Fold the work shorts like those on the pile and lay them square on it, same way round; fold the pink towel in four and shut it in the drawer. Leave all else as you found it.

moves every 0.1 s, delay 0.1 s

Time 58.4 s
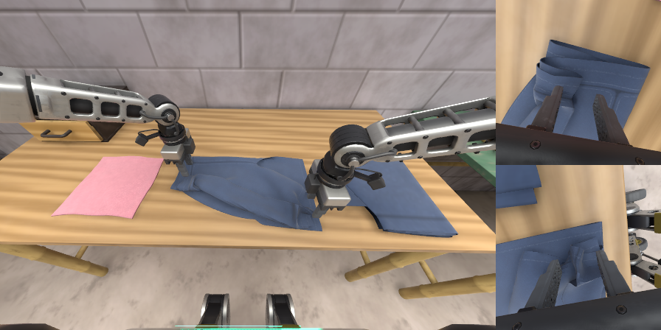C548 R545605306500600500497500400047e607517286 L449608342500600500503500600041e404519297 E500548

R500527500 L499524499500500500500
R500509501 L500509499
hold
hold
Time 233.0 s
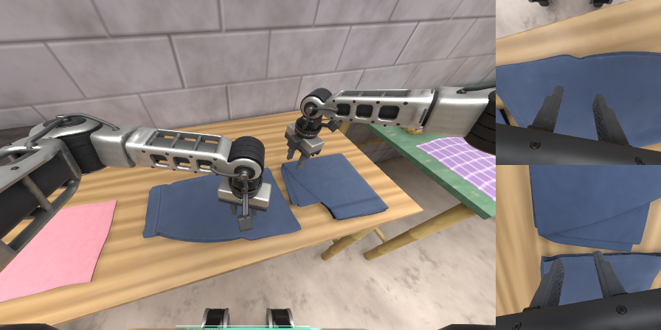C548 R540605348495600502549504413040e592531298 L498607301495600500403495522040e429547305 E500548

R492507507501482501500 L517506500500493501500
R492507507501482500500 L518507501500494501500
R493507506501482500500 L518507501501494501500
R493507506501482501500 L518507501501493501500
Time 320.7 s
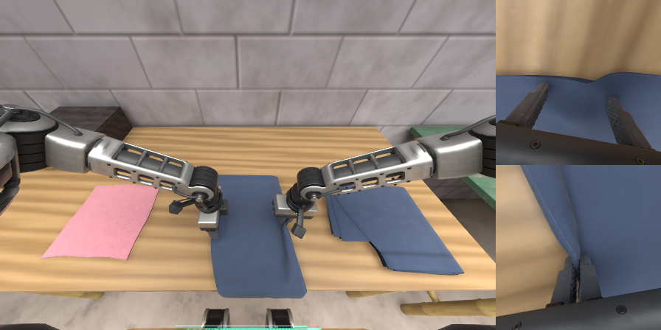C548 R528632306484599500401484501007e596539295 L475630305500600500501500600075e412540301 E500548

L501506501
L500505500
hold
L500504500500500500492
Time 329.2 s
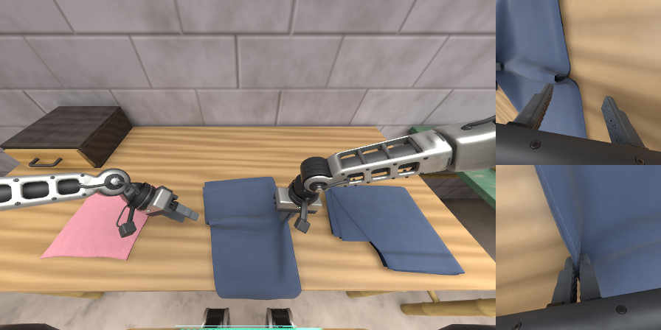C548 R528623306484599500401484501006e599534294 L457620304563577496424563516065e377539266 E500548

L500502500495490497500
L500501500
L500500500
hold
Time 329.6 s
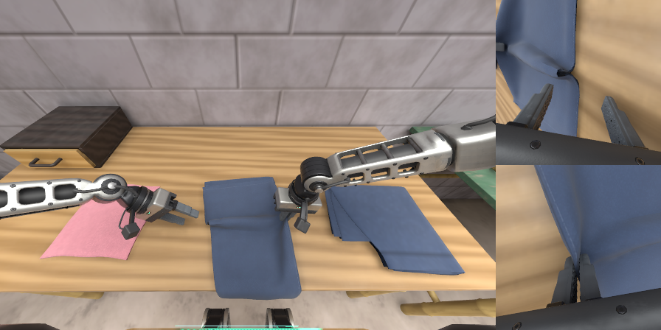C548 R528623306484599500401484501006e599534294 L457621305567574500426567500065e376540264 E500548

hold
hold
hold
L500499500
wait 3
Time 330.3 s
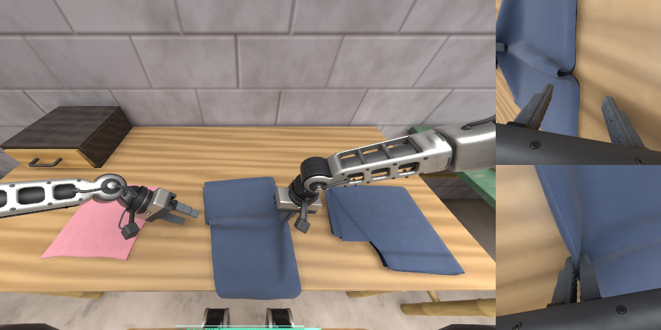C548 R528623306484599500401484501006e599534294 L457621305567574500426567500065e376539264 E500548

L510500515
L520499528
L525499529e518503532
L524500521e517502527
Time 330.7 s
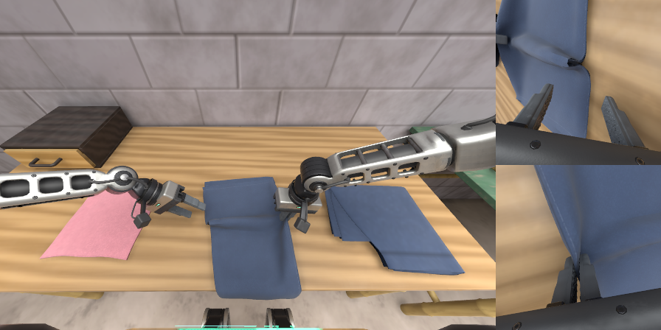C548 R528624306484599500401484501006e599534293 L462620312567574499426567500065e379541269 E500548

L524501512e515502522
L525503506e514502519
L523505502
L519507501
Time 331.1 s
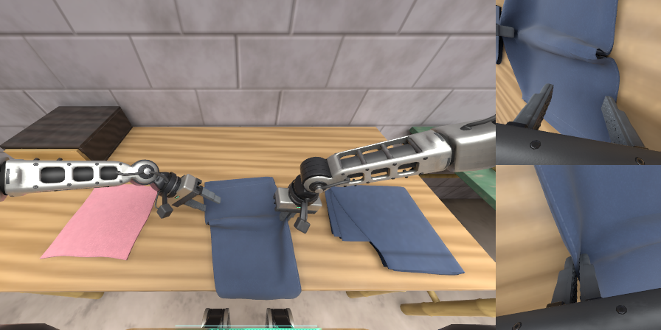C548 R528624306484599500401484501006e598534294 L473621316567574499426567500065e386542280 E500548

L511508500
L505508500
L501507500
L501505500
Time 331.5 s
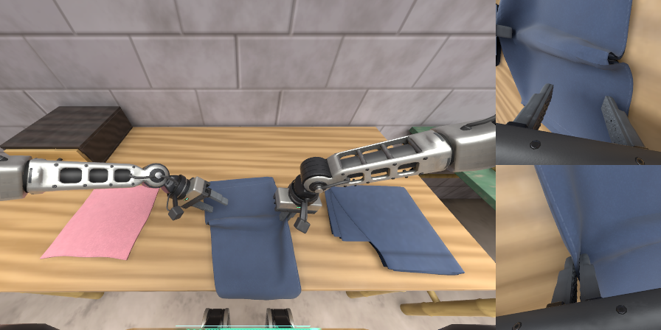C548 R528624306484599500401484501006e599534294 L477625317567574500426567500065e390543284 E500548

L500503502
L500502503
L500502506500500500503
L500502509500500500503
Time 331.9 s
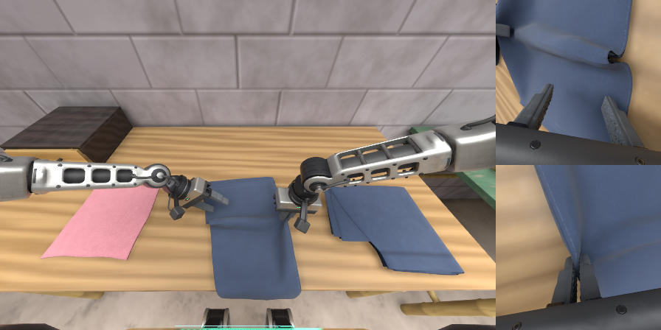C548 R528624306484599500401484501006e598534294 L477625317567575499425567500064e390544284 E500548

L500502510
L501502511
L501502511
L500502510
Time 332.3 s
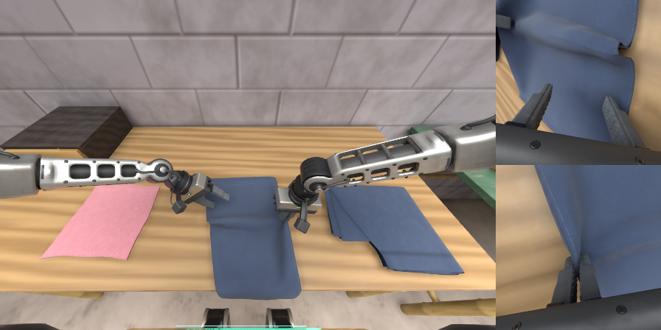C548 R528624306484599500401484501006e598534294 L478625322567575499425567500067e392545285 E500548

L500503508
L499502506
L498500503
L496497501
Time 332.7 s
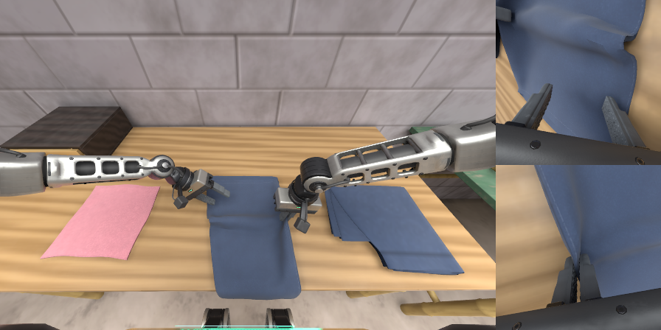C548 R528624306484599500401484501006e598534294 L478625324567575499425567500067e393546286 E500548

L494494501
L491492499
L484493495
L477495491
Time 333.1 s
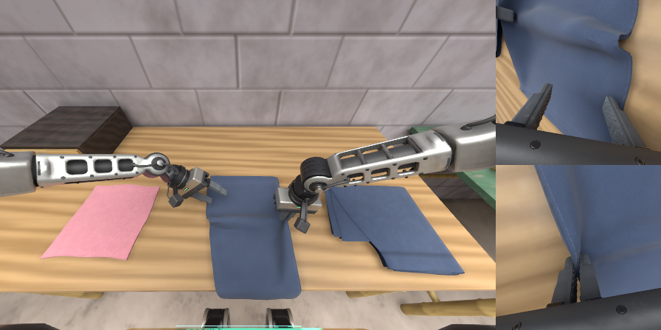C548 R528624306484599500401484501006e598534294 L474623324567575499425567500067e391545285 E500548

L475497486
L478499481
L486500480
L494501481
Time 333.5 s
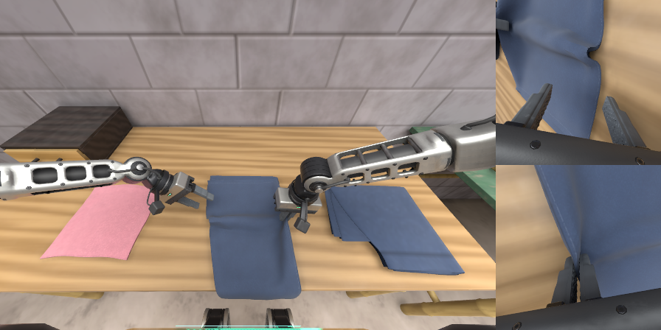C548 R528624306484599500401484501006e599534294 L465622318567575500425567500067e384543277 E500548

L499503481
L500504481
L501505481
L502505483
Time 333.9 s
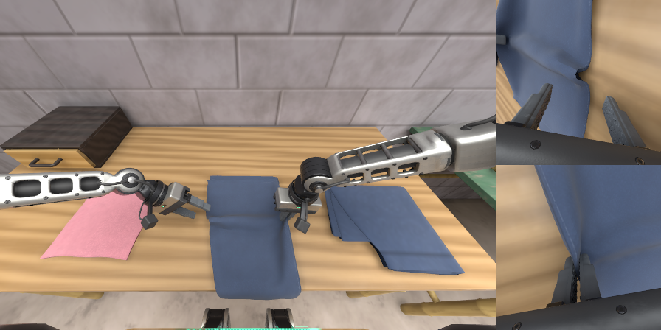C548 R528624306484599500401484501006e599534294 L464623310567574500426567500067e381542272 E500548

L501504489
hold
hold
hold
L503503501500500498500
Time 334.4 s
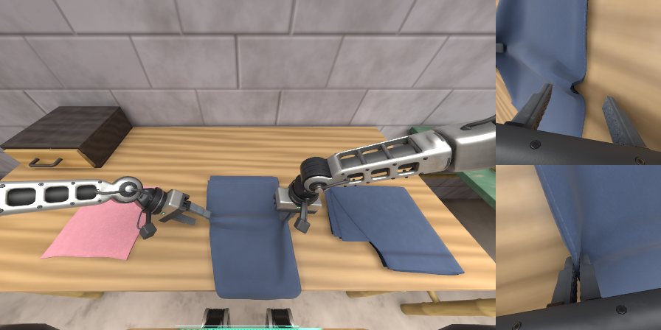C548 R528624306484599500401484501006e599534294 L464624306567574500426567500067e380542270 E500548

L506505502500500497500
L507505502500500497500
L507503502500500497500
L507502501500500497500
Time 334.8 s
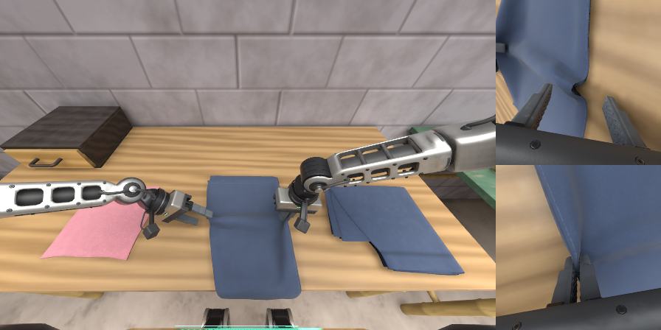C548 R528624306484599500401484501006e599534294 L466626306569572499428569500067e381544271 E500548

L509501501
L512501500500500498500
L513501500
L512501499500500498500
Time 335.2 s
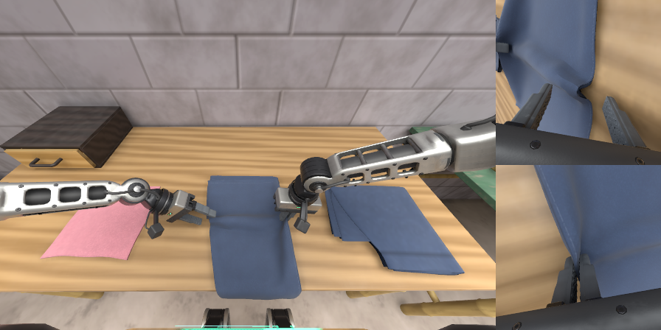C548 R528624306484599500401484501006e599534294 L469626307571571500429571500067e382546272 E500548

L512501499
L510502499500501498500
L509501499500501497500
L509501500500500495500
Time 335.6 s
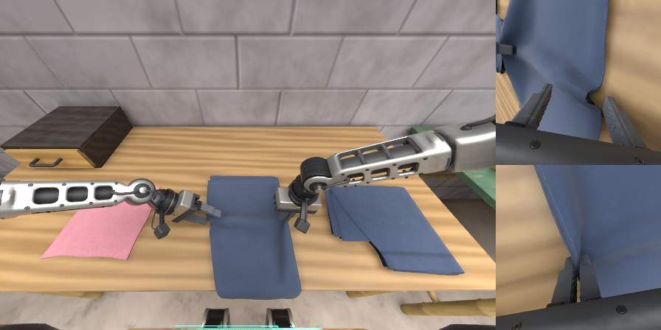C548 R528624306484599500401484501006e599534294 L473626307572570499430572500067e384546274 E500548

L507500500500500493500
L507500500500500491500
L506500500500500491500
L507500500500500491500
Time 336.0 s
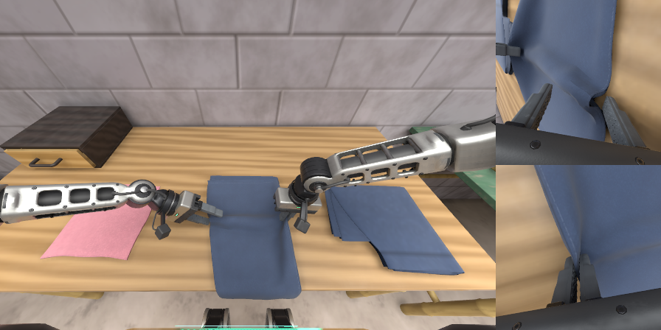C548 R528624306484599500401484501006e599534294 L475625307577564499436577500067e383550273 E500548

L507500500500500492500
L507500500500500493500
L508500499500501494500
L508501500500500495500
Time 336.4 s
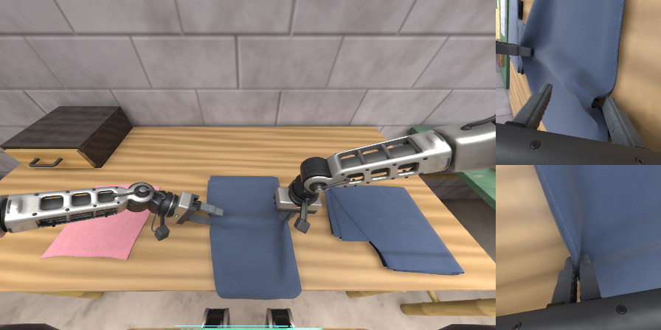C548 R528624306484599500401484501006e599534294 L476624307582557500443582500067e383554270 E500548

L508501500500500495500
L509501500500500496500
L510501500500500496500
L508501500
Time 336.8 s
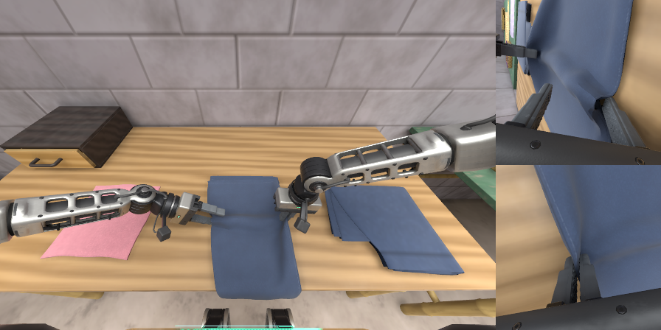C548 R528624306484599500401484501006e599534294 L478624307585553500447585500067e384556269 E500548

hold
hold
hold
hold
L504500500
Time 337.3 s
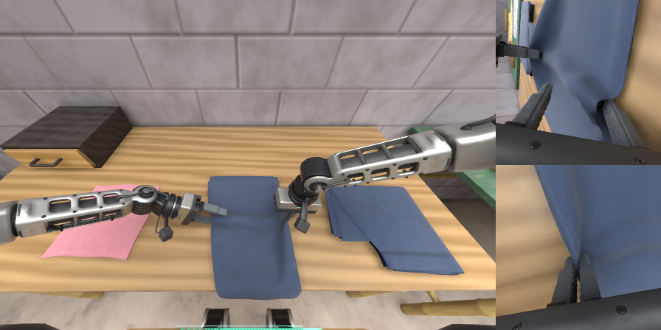C548 R528624306484599500401484501006e599534294 L479624307586551500449586500067e384557269 E500548

L505499500
L507499500
L505499500500500499488
L501500500500500501500
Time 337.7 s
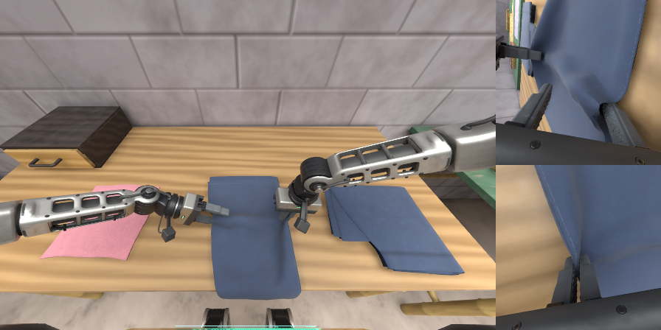C548 R528624306484599500401484501006e598534294 L481624307586550500450586500067e385558270 E500548

L498502500500500502488
L497503501500500503500
L497503501500500503489
L497502500500500503500
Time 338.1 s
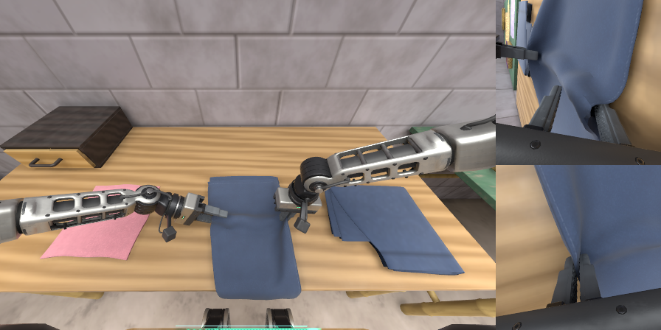C548 R528624306484599500401484501006e599534294 L481625307585553500447585500033e385557271 E500548

L497503500500500503489
L496503500500500503500
L496503500500500503490
L496503500500500503500
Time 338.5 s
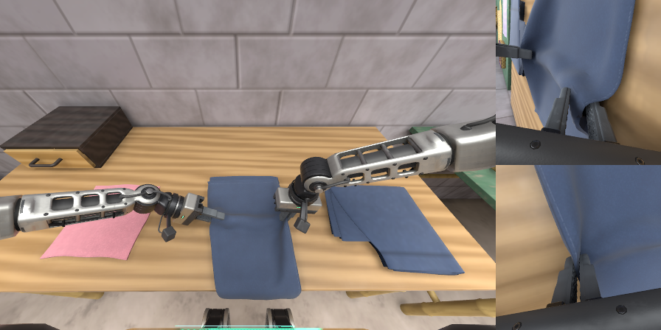C548 R528624306484599500401484501006e599534294 L479626307582557500443582500012e385555271 E500548

L497503500500500504494e501493506
L497502500500500504494e500491506
L498500501e500492505
L498500500500500501500e500496502
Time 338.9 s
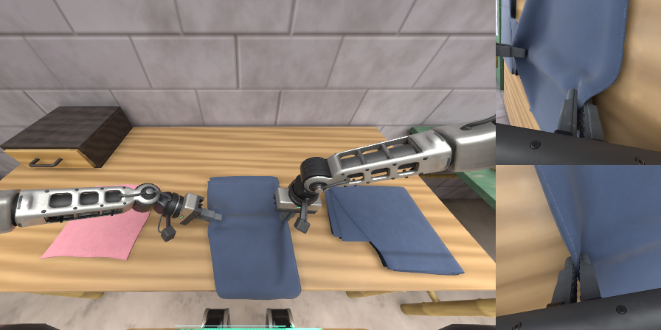C548 R528624306484599500401484501006e598534294 L478627307579561500439579500005e385553273 E500548

L499500500500500501500e500499500
L500500499500500501490
hold
L500500500
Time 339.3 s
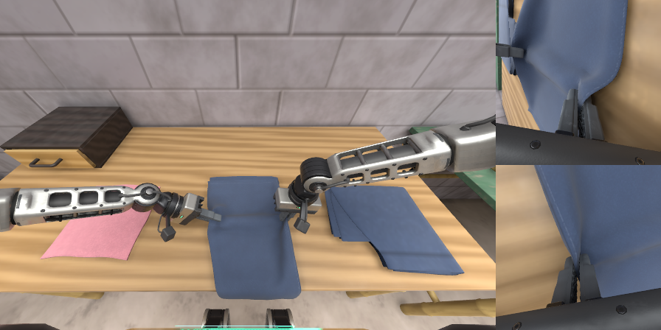C548 R528624306484599500401484501006e598534294 L478627307579562500438579500004e385552274 E500548

hold
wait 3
R500494500500500502500 L500492500500500501500
R500487500500500504500 L499484499500500502500
R500483500500500504500 L499479500500500502500
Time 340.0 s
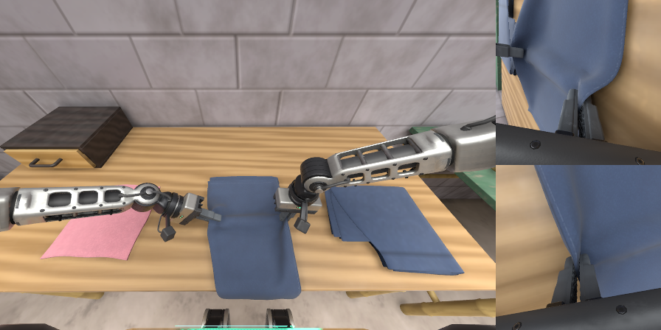C548 R528623306483599500401483501006e599534293 L478626306578562500438578500004e385551274 E500548

R500483499500500504500 L499478499500500502500
R500482499500500504500 L499477499500501502500
R500480499500500504500 L499476499500501502500
R500479499500500504500 L499475498500500503500
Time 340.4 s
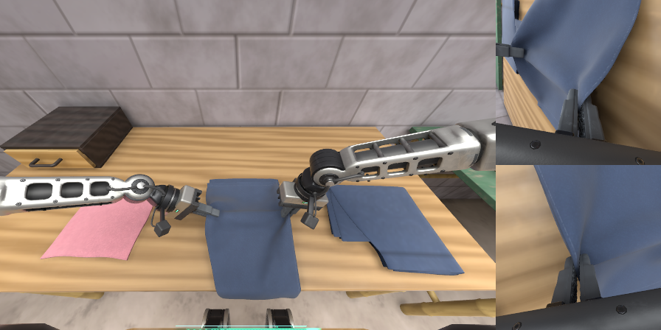C548 R528616306477597500403477501006e604531290 L477617306576565500435576500004e383543274 E500548

R500477500500500504500 L499474498
R500475499500500504500e510486490 L499472499500500502500
R500473498500500505500e510485489 L499471498499500503500
R500471497500500505500 L499469498499500503500
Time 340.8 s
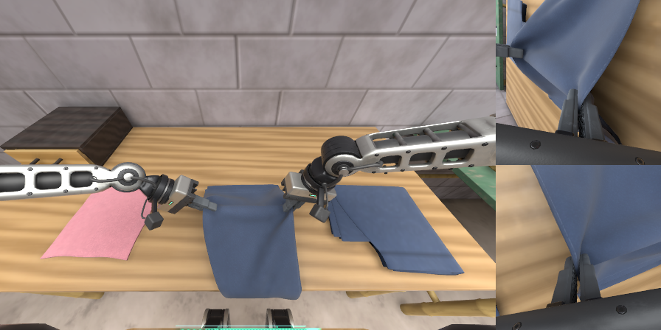C548 R528606306471596500404471501006e608527286 L477605306574567500433574501004e381536273 E500548

R500468497500500505500 L499467497500501503500
R500466498500500504500 L499465497500501503500
R500465497499500504500 L499465497500500503500e497482493
R500465497499500505500 L499466497500500503500
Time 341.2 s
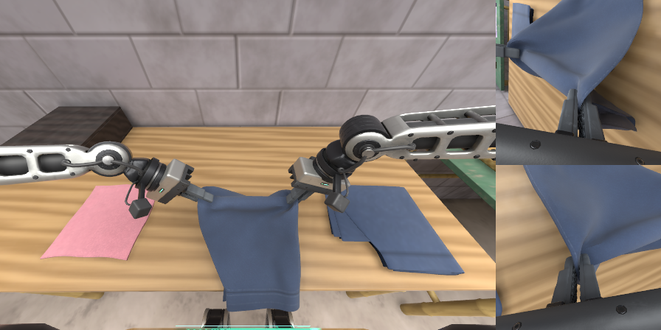C548 R528593304465594501406465501006e613522280 L476591305571570499430571500004e379529270 E500548

R500465496500500505500 L499466496500500503500
R499466497500500505500 L499466497500500503500
R499467497500500504500 L499468497
R499469498500500503500e503489492 L499469498500500501500
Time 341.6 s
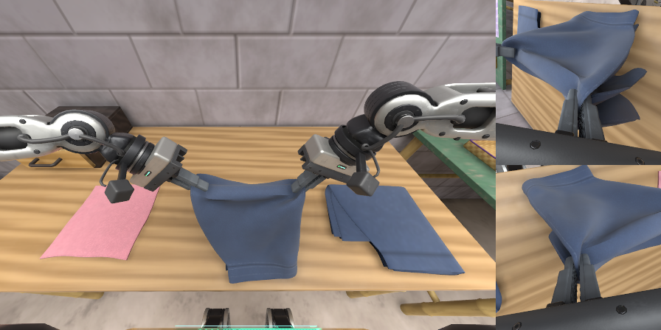C548 R528577303458591501409458501006e616518274 L476577303568573500427568500004e378523268 E500548

R499470498 L499470498
R500471498499500501500 L499471498
R499472499 L499472498
R499472499500500501500 L498472498
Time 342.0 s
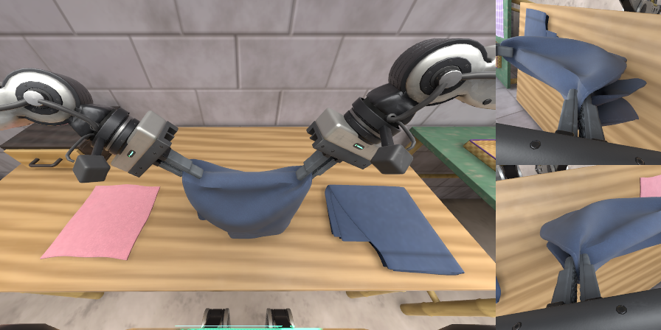C548 R527565302455589501411455501006e617514271 L476564302567574500426567500004e377519265 E500548

R498472499500500502500 L498472499
R498473499 L498473499
R499476499 L498475499
R499485499 L498485499e501493498
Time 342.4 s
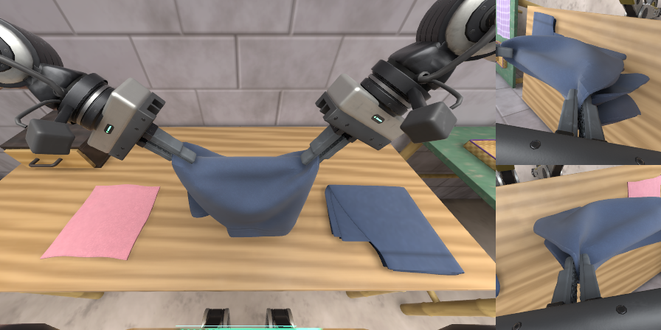C548 R526553302453588501412453501006e617511270 L475552302567574500426567500004e377516264 E500548

R499494499 L499494500
hold
L500500500
hold
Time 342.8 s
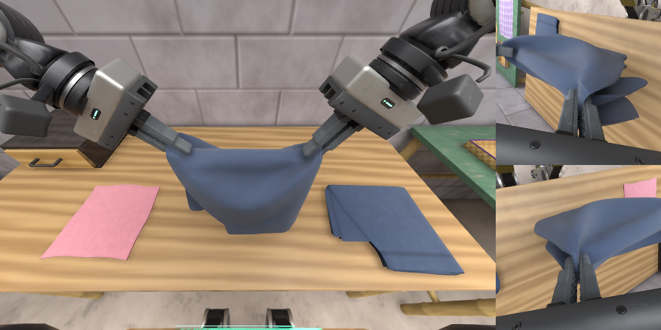C548 R526549301453588500412453501006e617510270 L475548302567574500426567500004e377515263 E500548

hold
hold
hold
hold
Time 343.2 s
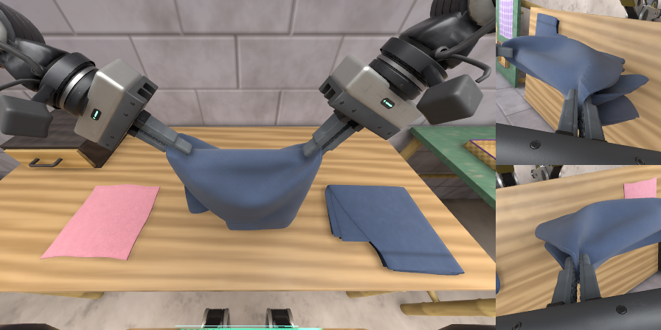C548 R526549301453588500412453501006e617510271 L475548301567574500426567500004e377515263 E500548

hold
hold
hold
hold
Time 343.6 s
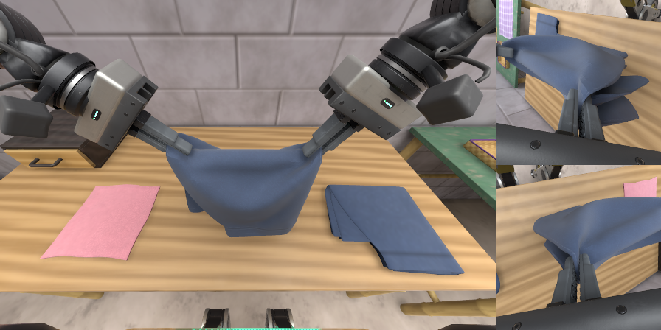C548 R526549301453588500412453501006e617510271 L475548301567574500426567500004e377515263 E500548

hold
hold
hold
hold
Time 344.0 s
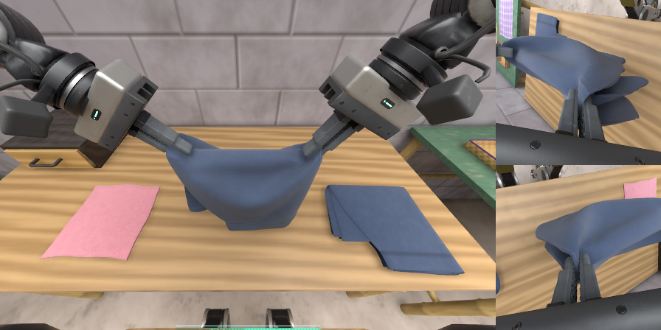C548 R526549301453588500412453501006e617510270 L475548301567574500426567500004e377515263 E500548

hold
hold
hold
hold
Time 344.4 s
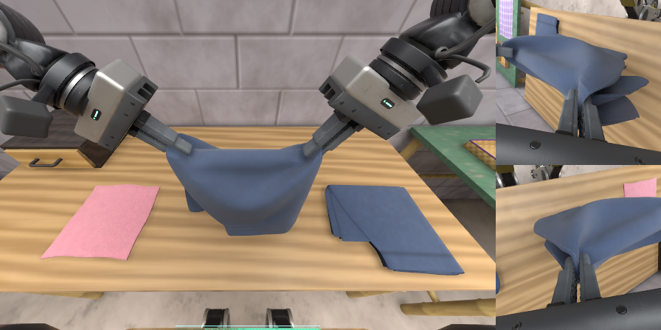C548 R526549301453588500412453501006e617510271 L475548301567574500426567500004e377515263 E500548

hold
hold
hold
hold
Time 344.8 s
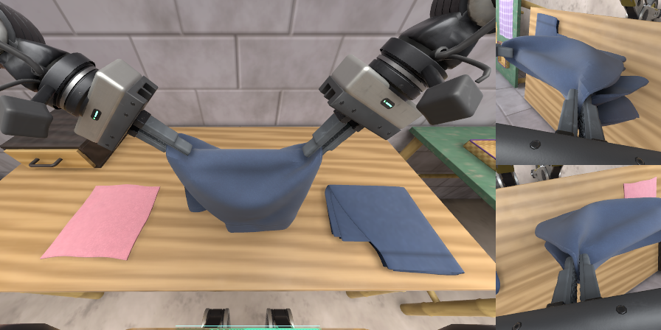C548 R526549301453588500412453501006e617510271 L475548301567574500426567500004e377515263 E500548

hold
hold
hold
hold
